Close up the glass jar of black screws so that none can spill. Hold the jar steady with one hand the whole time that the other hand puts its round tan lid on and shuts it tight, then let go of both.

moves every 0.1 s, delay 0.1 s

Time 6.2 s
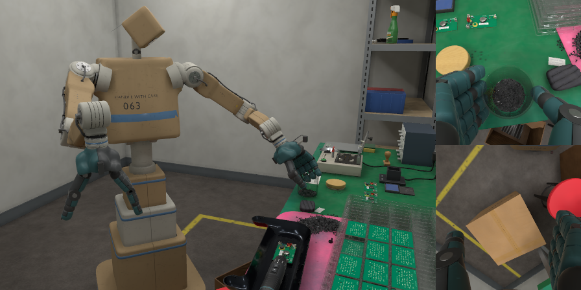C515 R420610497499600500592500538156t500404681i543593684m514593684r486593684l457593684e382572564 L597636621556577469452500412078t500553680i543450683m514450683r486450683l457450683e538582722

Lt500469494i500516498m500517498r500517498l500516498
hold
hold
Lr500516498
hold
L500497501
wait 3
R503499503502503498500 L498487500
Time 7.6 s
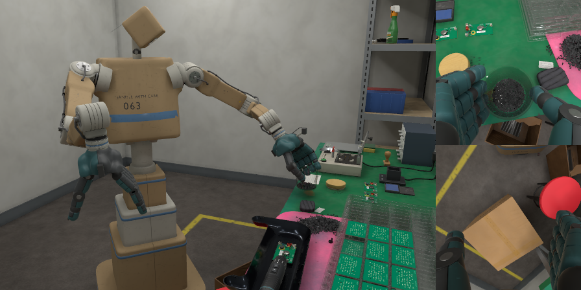C515 R424611499507599508596491528156t500404681i543593684m514593684r486593684l457593684e382570563 L594625618554577466448499415076t500552680i543451683m514450683r486451683l457451683e542575723

R513501508510513491500 L465474470497514502500
R513501508510513491500 L463479468498515501500
R513502509510513491500 L463480468498516501500
R512502509510513491500 L463480468497516502500
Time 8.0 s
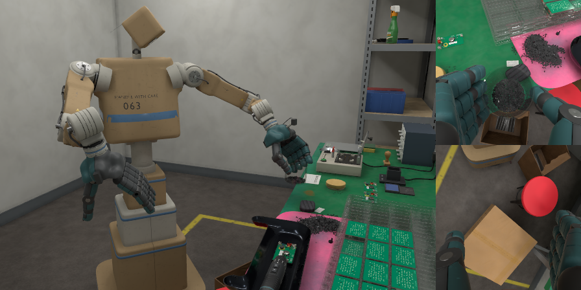C515 R431612502523595520597476505156t500404681i543593684m514593684r486593684l457593684e381568562 L578615605545577454431497428076t500552680i543451683m514450683r486451683l457451683e546572720

R512502509510513491500 L463481468497515502500
R512501509510513490500 L463483468497515502500
R511501508510513490500 L463485467497515502500
R511502508510514491500 L463487466497515502500
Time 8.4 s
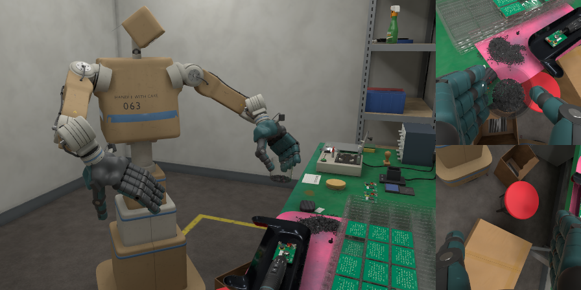C515 R437613505541587527591464481156t500404681i543593684m514593684r486593684l457593684e378570562 L562608590530576443416492446076t500552680i543451683m514450683r486451683l457451683e544579710

R512502509510514491500t500502500i500498500m500498500r500498500l500498500 L462489464497514502500
R512501509510513491500t500508500i500492500m500492500r500492500l500492500 L464491464497513501500
R511501509510513491500t500511500i500488500m500488500r500488500l500488500 L464493464497513501500
R511501509509513491500t500511500i500489500m500489500r500489500l500489500 L465497464497513502500
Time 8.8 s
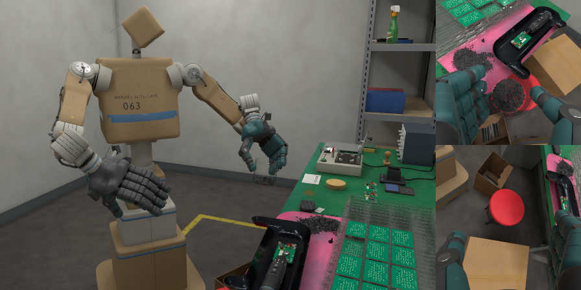C515 R443615508558576530579457457154t500408681i543588684m514588684r486588684l457588684e373575564 L545604574516574435407489465076t500552680i543451683m514450683r486451683l457451683e537593693

R511502509509513491500t500510499i500489500m500489500r500489500l500489500 L464499464497512502500
R512502510510513490500t500509499i500489500m500489500r500489500l500489500 L466501464498511501500
R512502510510513490500t500510499i500489499m500489499r500489499l500489499 L466504463498511502500
R512502509510513491500t500510499i500497499m500497499r500497499l500497499 L467506463498510502500
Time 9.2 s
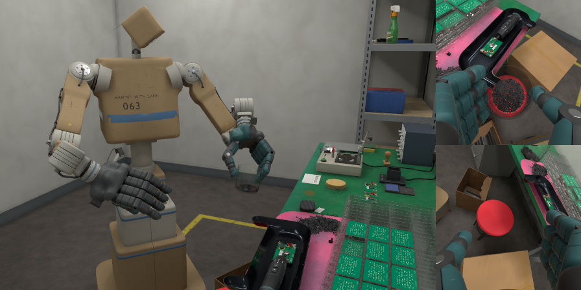C515 R448616511573563526562455435128t500420681i543574684m514574684r486574684l457574684e368584569 L529605557502573432402487483076t500552680i543451683m514450684r486451683l457451683e523603673

R513501510510513491500t500504500i500496500m500496500r500496500l500496500 L467507463498510501500
R513501511510513490500t500504500i500498500m500498500r500498500l500498500 L467507463497510501500
R513502510510513490500t500504500i500496500m500496500r500496500l500496500 L467507463497509501500
R514502510510513491500t500502500i500499500m500499500r500499500l500499500 L468508463498509502500
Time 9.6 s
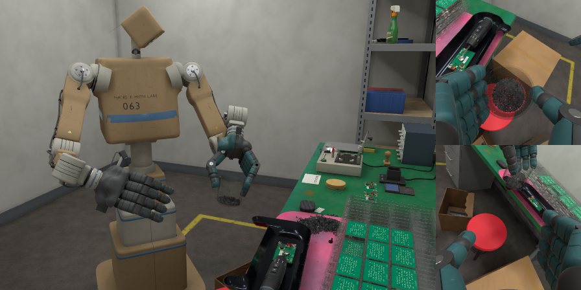C515 R454617515586548518541459418116t500427681i543569684m514569683r486569683l457569683e364593577 L513609539489571431401485500076t500552680i543451683m514450684r486451683l457451683e508607656

R514502510510513491500t500505500i500498500m500498500r500498500l500498500 L470507465498509502500
R514502511510513491500t500501500i500501500m500501500r500501500l500501500 L476505473498507501500
R514502511510513491500 L484502483498504500500
R516501512509513491500t500499500i500501500m500501500r500501500l500501500 L493500493499502500500
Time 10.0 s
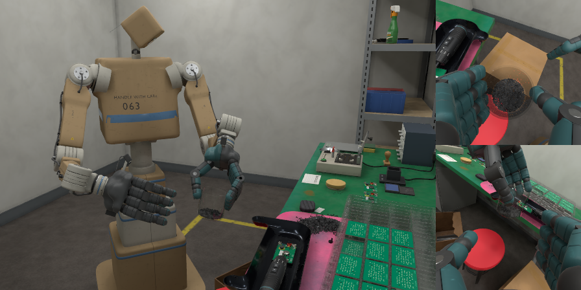C515 R460619518594534506518469406112t500430681i543568683m514568683r486568683l457568683e363603588 L500613524479570431402484513076t500552680i543451683m514450684r486451683l457451683e498605644

R516502512509513491500
R516502512510514491500
R516502512509513491500
R514501510507510493500
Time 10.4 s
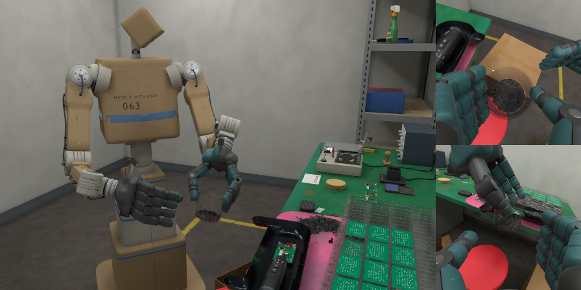C515 R467620522597521491494483402113t500429681i543568683m514568683r486568683l457568683e366611601 L499614523479570432402484514076t500552680i543451683m514450684r486451683l457451683e496604642

R510501507505507495500
R505500504
R502500502501501499500
hold
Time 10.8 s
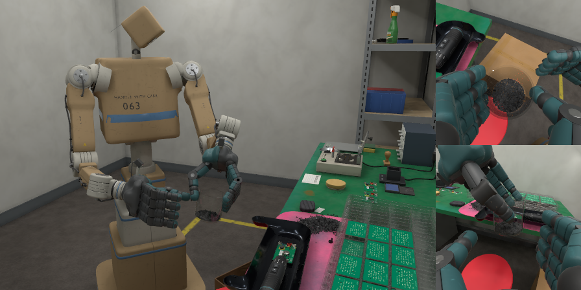C515 R471621524597516483485490402113t500429681i543568683m514568683r486568683l457568683e369615610 L499614523479570431402484514076t500552680i543451683m514450684r486451683l457451683e496604642

R500498502
hold
hold
R501497502
R501497503 L502497502
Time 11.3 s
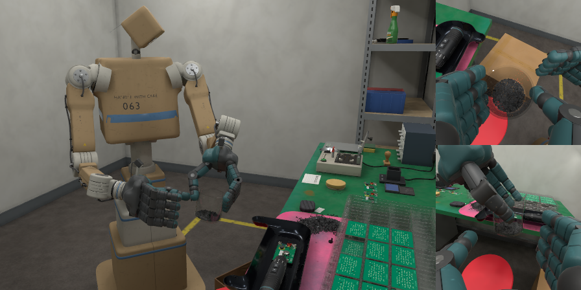C515 R471621524597516483485490402113t500429681i543568683m514568683r486568683l457568683e369615610 L499614523479570431402484514076t500552680i543451683m514450684r486451683l457451683e496604642

hold
R500498502
hold
hold
R509500500t500504500i500495500m500495500r500495500l500495500
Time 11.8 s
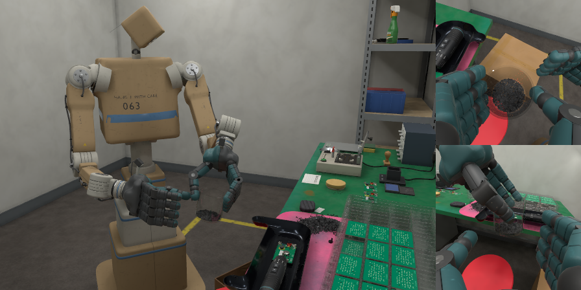C515 R471620525597516483485490402113t500429681i543568683m514568683r486568683l457568683e369615610 L499613523479570431402484514076t500552680i543451683m514450684r486451683l457451683e497604642

R518503499
R528505497t500504500i500495500m500495500r500495500l500495500
R533507496i500499500m500499500r500499500l500499500
R532505496t500511500i500495500m500495500r500495500l500495500
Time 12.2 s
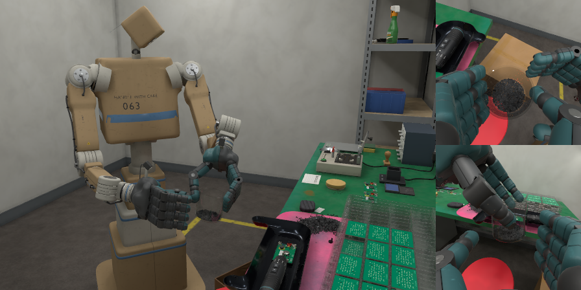C515 R480622523597515483485490402106t500432680i543564683m514564683r486564683l457564683e375613608 L499613523479570431402484514076t500552680i543451683m514450684r486451683l457451683e497604642

R526504497t500501500i500499500m500499500r500499500l500499500 L500498502
R520502498t500508500i500495500m500495500r500495500l500495500
R514501499t500498500i500501500m500501500r500501500l500501500
R508500501i500501500m500501500r500501500l500501500
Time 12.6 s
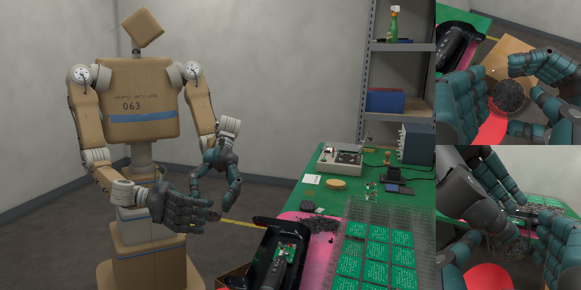C515 R491625521597515483485490402098t500437681i543561683m514561683r486561683l457561683e384609604 L499614523479570431402484514076t500552680i543451683m514450684r486451683l457451683e497604642

hold
hold
R500498501500500501500t500502500i500497500m500497500r500497500l500497500
Rt500508500i500491500m500491500r500491500l500491500
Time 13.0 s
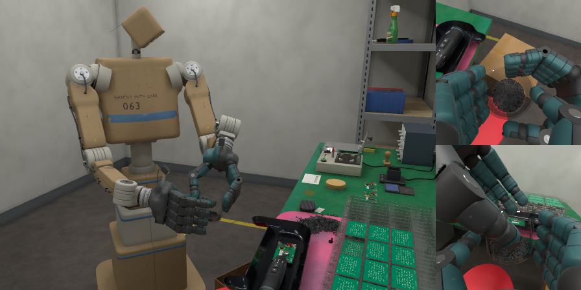C515 R492625521597516483485490402101t500435681i543562683m514562683r486562683l457562683e385608603 L499614523479570431402484514076t500552680i543451683m514450684r486451683l457451683e497604642

Rt500511500i500488500m500488500r500488500l500488500
R500499502t500511500i500488500m500488500r500488500l500488500
Rt500511500i500488500m500488500r500488500l500488500
Rt500511500i500499500m500501500r500501500l500495500
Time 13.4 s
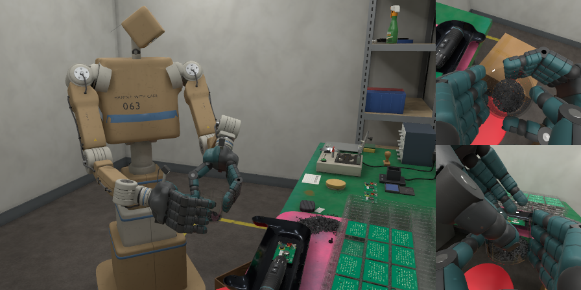C515 R492625520597516483485490402081t500444681i543551684m514551684r486551684l457551684e385608603 L499614523479570432402484514076t500552680i543451683m514450684r486451683l457451683e497604642

Rt500499500i500502500m500502500l500495500
Rl500495500
Rl500495500
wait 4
Rt500511499i500495500m500495500r500495500l500495500
Rt500523497i500490499m500490499r500490499l500490499
Rt500532493i500486498m500486498r500486498l500486498
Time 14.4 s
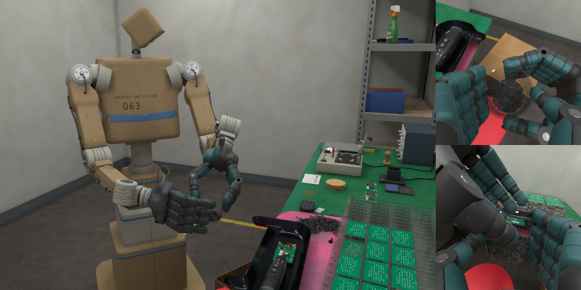C515 R492625521597516483485490402080t500445681i543551684m514551684r486551684l457551684e385608603 L499614523479570432402484514076t500552680i543451683m514450684r486451683l457451683e497604642

Rt500530494i500486498m500486498r500486498
Rt500532493i500484498m500484498r500484498l500484498
hold
hold
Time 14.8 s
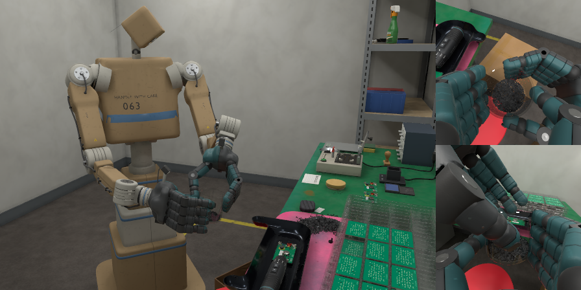C515 R492625521597516483484490402076t500448680i543550684m514550684r486550684l457550684e385608603 L499614523479570431402484513076t500552680i543451683m514450684r486451683l457451683e496604642

hold
hold
hold
hold
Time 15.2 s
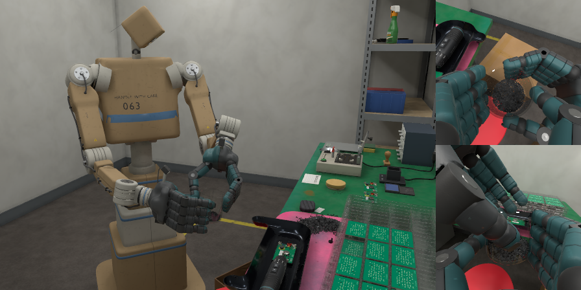C515 R492625521597516483484490402076t500448680i543550684m514550684r486550684l457550684e385608603 L499614523479570431402484513076t500552680i543451683m514450684r486451683l457451683e496604642

hold
hold
hold
hold
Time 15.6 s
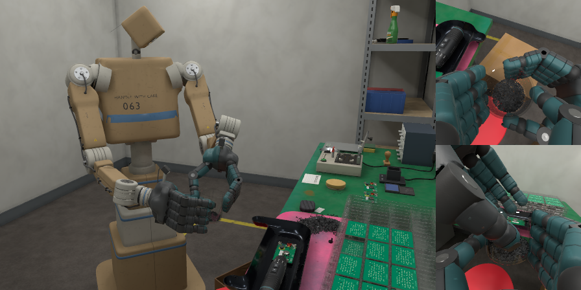C515 R492625521597516483484490402076t500448680i543550684m514550684r486550684l457550684e385608603 L499614523479570431402484513076t500552680i543451683m514450683r486451683l457451683e496604642

hold
hold
hold
hold
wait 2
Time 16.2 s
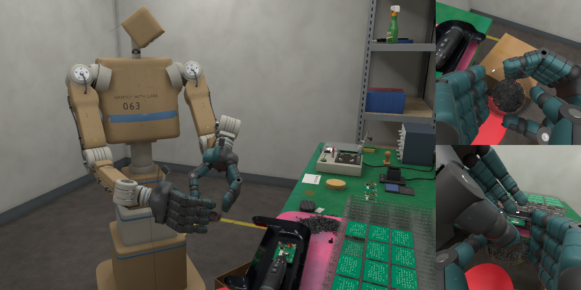C515 R492625521597516483484490402076t500448680i543550684m514550684r486550684l457550684e385608603 L499614523479570431402484513076t500552680i543451683m514450684r486451683l457451683e496604642

L501498501t500472496i500514499m500515498r500515498l500513499
Lt500487499i500506499m500507499r500507499l500506499
Lt500501500i500499500m500499500r500499500l500499500
hold
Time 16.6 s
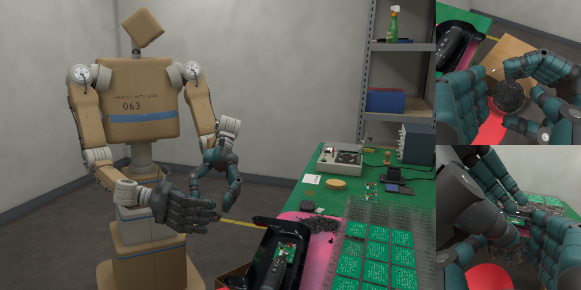C515 R492625521597516483484490402076t500448680i543550684m514550684r486550684l457550684e385608603 L499614523479570431402484513077t500553680i543451684m514451684r486451683l457451683e497604642

Lt500501500i500498500m500498500r500498500l500498500
Lt500501500i500498500m500498500r500498500l500498500
Lt500503500i500496500m500496500r500496500l500496500
Lt500506500i500494500m500493500r500494500l500494500
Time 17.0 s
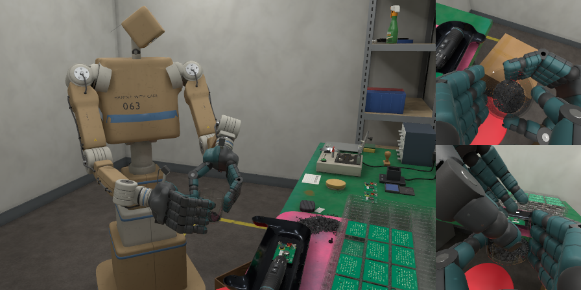C515 R492626521597517483485490402076t500448680i543550684m514550684r486550684l457550684e385608603 L499613523479569431402484514081t500555680i543448683m514448683r486448683l457448683e497604642

Lt500507500i500495500m500495500l500495500
Lt500504500r500497500
Lt500501500i500499500m500499500l500499500
L501494506t500505500i500494500m500494500r500494500l500494500
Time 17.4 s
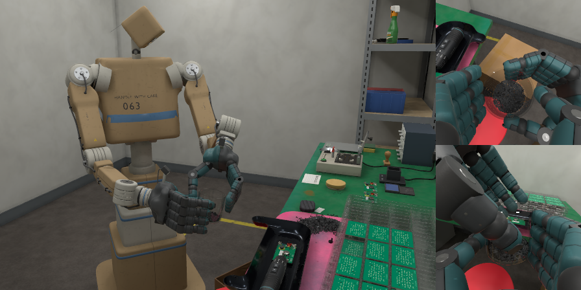C515 R492626521597517483485490402076t500448680i543550684m514550684r486550684l457550684e385608603 L499613523479569431402484514091t500560680i543443684m514443684r486443684l457443684e497604642

L504486513t500511500i500489500m500489500r500489500l500489500
R500497502 L509476522
L513469530501499501500i500493500m500493500r500493500l500493500
L520471535502498501500
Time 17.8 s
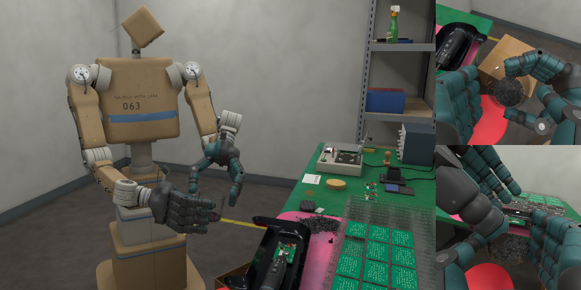C515 R492625521597517483485490402076t500448680i543550684m514550684r486550684l457550684e385608603 L501609527479569431402484513103t500565680i543436684m514436684r486436684l457436684e500604645

L528480537503497500500
L535492537505496501500
L538501535506494501500
L540505534506493501500
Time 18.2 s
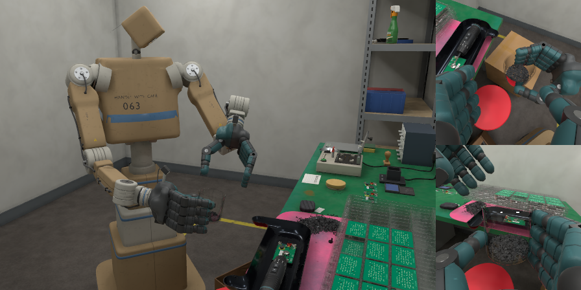C515 R492625521597517483485490402076t500448680i543550684m514550684r486550684l457550684e385608603 L511599542482571432402483508113t500571680i543432684m514432684r486432684l457432684e516602654

L540506534506494501500
L541506534507494500500
L541506534507493500500
L540506534506493501500
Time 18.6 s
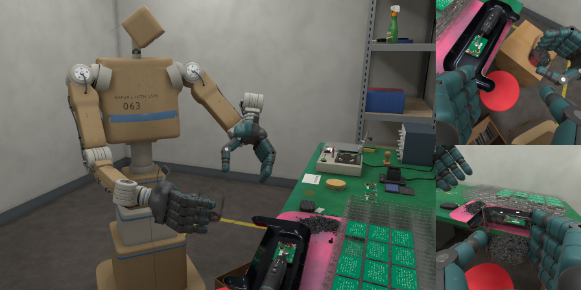C515 R492625521597517483485490402076t500448680i543550684m514550684r486550684l457550684e385608603 L530602558488578439402482496113t500571680i543432684m514432684r486432684l457432684e531596669

L540506533506493501500
L540505533506493500500
L539506534506493500500
L539506534506493500500
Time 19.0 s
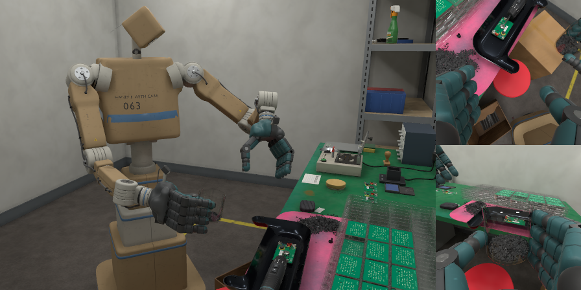C515 R492625521597517483485490402076t500448680i543550684m514550684r486550684l457550684e385608603 L549605572494584445403482483113t500571680i543432684m514432684r486432684l457432684e543585684

L539505533507493500500
L539505533507493500500
L539506533506493500500
L539506533506493500500
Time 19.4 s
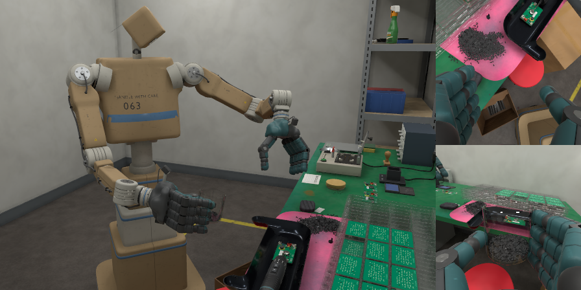C515 R492625521597517483485490402076t500448680i543550684m514550684r486550684l457550684e385608603 L567609587499589454406484471113t500571680i543432684m514432684r486432684l457432684e550574696

L538506534507492500500
L538505533507492500500
L538505533506493499500
L538505533506493499500
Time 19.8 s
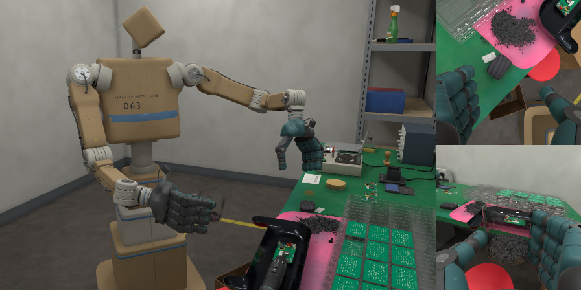C515 R492625521597517483485490402076t500448680i543550684m514550684r486550684l457550684e385608603 L585612601503593462410486459113t500571680i543432684m514432684r486432684l457432684e553565703

L539506534507493500500
L538506534507493500500
L538505533507493499500
L538505533507493499500
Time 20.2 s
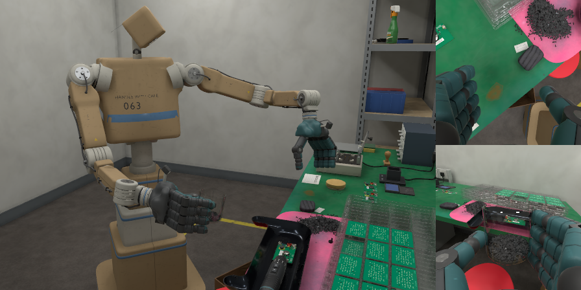C515 R493625521597517483485490402076t500448680i543550684m514550684r486550684l457550684e385608603 L603615616505596472415490449113t500571680i543432684m514432684r486432684l457432684e555560705

L537505532506493500500
L537506532506493500500
L538506532507493499500
L536510530507493499500
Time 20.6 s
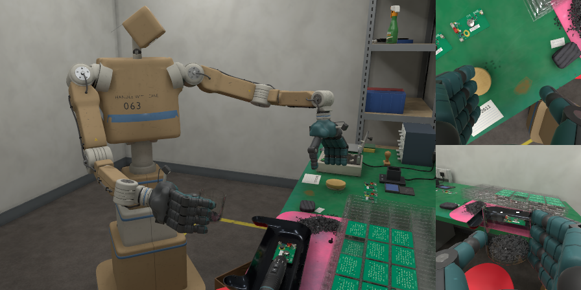C515 R493625521597517483485490402076t500448680i543550684m514550684r486550684l457550684e385608603 L621618630507598481421494439113t500571680i543432684m514432684r486432684l457432684e556559701

L532516527506494498500
L520520518504496498500
L507521508
L500514503
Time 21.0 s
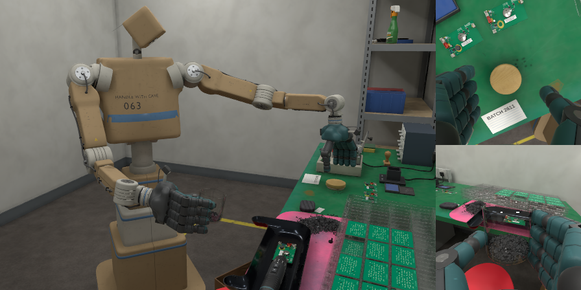C515 R493625521597517483485490402076t500448680i543550684m514550684r486550684l457550684e385608603 L635625641508599489426498432113t500571680i543432684m514432684r486432684l457432684e557559690

L498505500
L498499500501500499500
hold
Lt500498500i500501500m500501500r500501500l500501500
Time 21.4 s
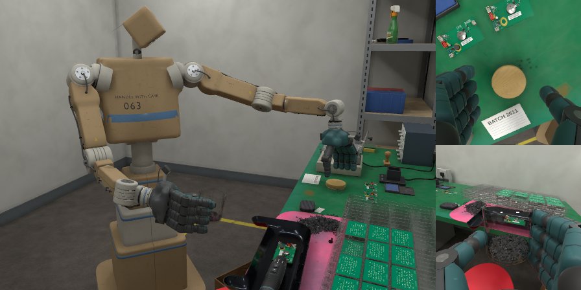C515 R492625521597517483485490402076t500448680i543550684m514550684r486550684l457550684e385608603 L635630642509599490426500432113t500571680i543432684m514432684r486432684l457432684e556561689

L498505500t500494500i500505500m500505500r500505500l500505500
L498514500501500500500
L498523500501500501500t500494500i500505500m500505500r500505500l500505500
L498528500501500501500i500505500m500505500r500505500l500505500
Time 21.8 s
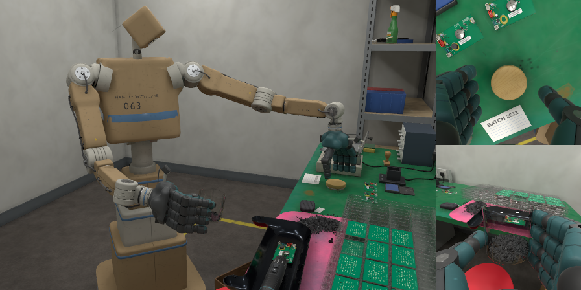C515 R492625521597517483485490402076t500448680i543550684m514550684r486550684l457550684e385608603 L635633642508599491427500432107t500568680i543435684m514435684r486435684l457435684e556562686

L497525500t500494500i500502500m500502500r500502500l500502500
L498517500t500499500
L498508502t500499500i500501500m500501500r500501500l500501500
hold
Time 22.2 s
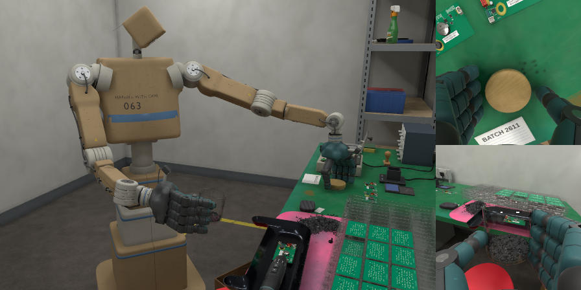C515 R493625521597517483485490402076t500448680i543550684m514550684r486550684l457550684e385608603 L635645641507599491427499432099t500563680i543438684m514438684r486438684l457438684e555564678

hold
Lt500498500l500501500
Lt500493500i500506500m500506500r500506500l500506500
Lt500487500i500512500m500512500r500512500l500512500
